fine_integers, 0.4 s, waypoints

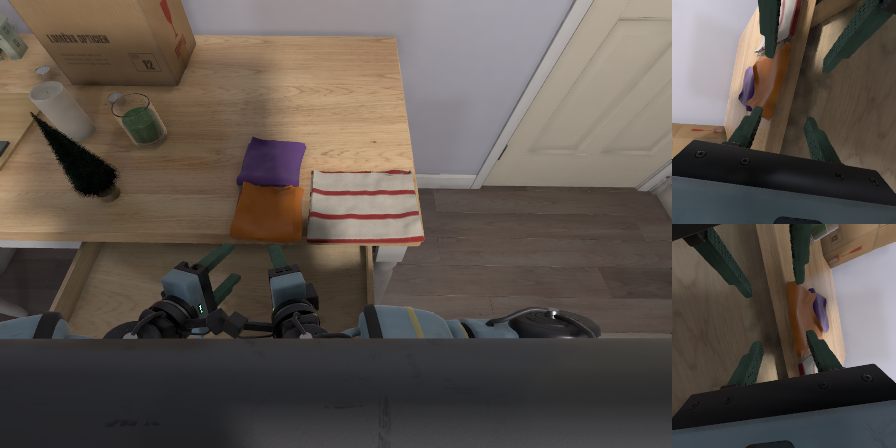R 408 107 792, 83 34 -44, 47 0 88, 61. L 414 192 791, 83 -35 -43, -46 0 -89, 59. Base. Head 0 58. Camera 164 0 1336, 53 0 -85, 0 -100 0
40806,10657,79172,14548,17902,12583,6075,41388,19221,79061,-14452,17909,-12754,5888,0,0,0,-8,10179

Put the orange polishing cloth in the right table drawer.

47858,10501,78669,15094,18396,12239,6375,48361,19104,78566,-14981,18417,-12446,6288,-9,0,2,-8,10179
